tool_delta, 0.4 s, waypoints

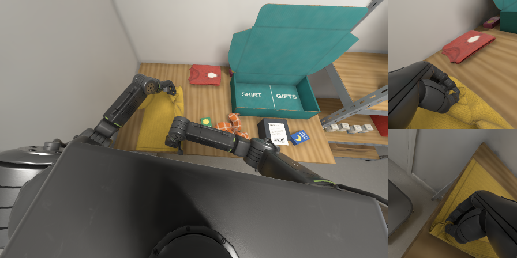R -80 625 183, 35 94 -4, -93 35 11, 0, tips 12 37 102, 16 48 105, 3 47 105, -10 41 103, -23 43 92. L -111 570 461, 32 94 -7, -23 1 -97, 0, tips 13 -40 101, 18 -49 105, 3 -49 104, -10 -45 102, -23 -47 92. Base. Camera 1467, 0 91 41, 100 0 0

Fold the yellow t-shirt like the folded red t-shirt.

R501504501504501500500t505524487i501482492m501492496r500500500l500500500 L486500515t503480488i499516493m500506497r500500500l500499500
